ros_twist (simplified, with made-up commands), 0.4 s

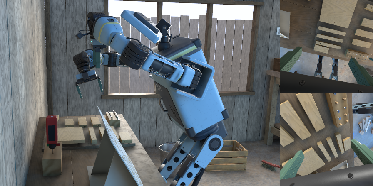R 483 -141 998, -23 41 -88, -95 11 30, 110. L 482 128 1197, 0 0 -100, 0 -100 0, 110. Base. Camera 658 1753 1405, -23 -95 -21, -97 23 2

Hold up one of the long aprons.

right_twist: {linear: {x: 0.070, y: -0.074, z: -0.017}, angular: {x: -0.54, y: -0.38, z: 0.22}}
right_gripper: {position: 0.110}
left_twist: {linear: {x: 0.000, y: 0.000, z: 0.000}, angular: {x: 0.00, y: 0.00, z: 0.00}}
left_gripper: {position: 0.110}
cmd_vel: {linear: {x: 0.000, y: 0.000}, angular: {z: 0.000}}
